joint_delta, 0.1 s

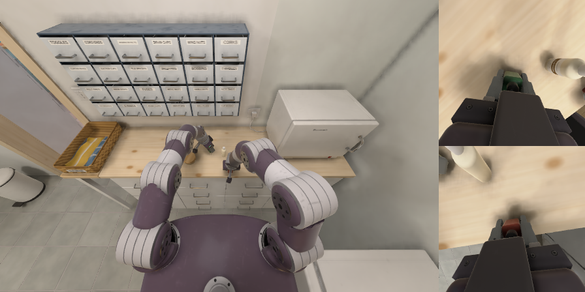R joints -20 23 74 59 -54 9 72, 475 -67 26, 34 -1 -94, -1 -100 1, 36. L joints -8 71 16 48 26 33 -64, 630 60 25, 21 -27 -94, -78 -63 1, 36. Torso joints 805. Base. Head 0 52. Camera 19 0 825, 62 0 -78, 0 -100 0

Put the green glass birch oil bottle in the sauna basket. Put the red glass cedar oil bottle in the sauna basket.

R501502496503502500498496 L500500500500500501501496 E500500
